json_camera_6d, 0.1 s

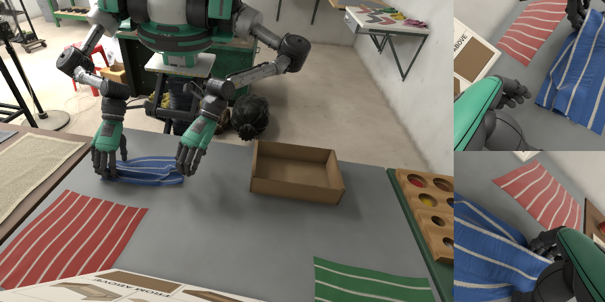R -328 43 765, -6 77 64, -11 63 -77, 64, tips 15 13 125, 21 89 126, 4 93 125, -12 90 121, -27 92 108. L -99 27 734, -5 77 64, 57 -50 65, 82, tips 15 2 124, 21 -96 126, 4 -95 125, -12 -95 122, -28 -97 106. Base. Camera 1357, 5 -76 -65
{"right": {"position": [-0.328, 0.043, 0.765], "rotation": [0.992, 0.117, -0.047, -0.111, 0.631, -0.768], "gripper": 0.064, "thumb": [0.015, 0.013, 0.125], "index": [0.021, 0.089, 0.126], "middle": [0.004, 0.093, 0.125], "ring": [-0.012, 0.090, 0.121], "little": [-0.027, 0.092, 0.108]}, "left": {"position": [-0.099, 0.027, 0.734], "rotation": [-0.817, -0.400, 0.414, 0.574, -0.499, 0.649], "gripper": 0.082, "thumb": [0.015, 0.002, 0.124], "index": [0.021, -0.096, 0.126], "middle": [0.004, -0.095, 0.125], "ring": [-0.012, -0.095, 0.122], "little": [-0.028, -0.097, 0.106]}, "base": [0.000, 0.000, 0.000]}

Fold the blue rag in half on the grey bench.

{"right": {"position": [-0.329, 0.043, 0.769], "rotation": [0.992, 0.119, -0.047, -0.112, 0.635, -0.765], "gripper": 0.056, "thumb": [0.016, 0.016, 0.124], "index": [0.021, 0.084, 0.125], "middle": [0.004, 0.088, 0.125], "ring": [-0.012, 0.084, 0.121], "little": [-0.027, 0.087, 0.109]}, "left": {"position": [-0.100, 0.027, 0.734], "rotation": [-0.817, -0.400, 0.414, 0.574, -0.499, 0.649], "gripper": 0.082, "thumb": [0.015, 0.002, 0.124], "index": [0.021, -0.096, 0.126], "middle": [0.004, -0.094, 0.125], "ring": [-0.012, -0.095, 0.122], "little": [-0.027, -0.097, 0.106]}, "base": [0.000, 0.000, 0.000]}
